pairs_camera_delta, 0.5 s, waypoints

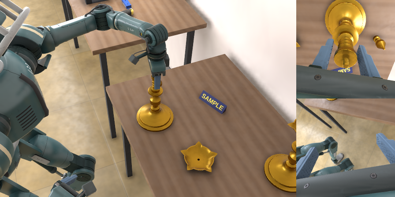R -146 242 811, 26 -4 97, 82 53 -20, 110. L 29 -65 1193, 1 68 73, -17 -72 68, 45. Base. Camera 1032, 0 -69 -73

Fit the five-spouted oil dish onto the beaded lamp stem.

R: position x=+0 y=+0 z=+0 | L: position x=+1 y=-26 z=-51 rotation rx=-0.1 ry=-19.4 rz=-25.6 grip=+14 | base forward=+0 left=+0 turn_left=+0.0
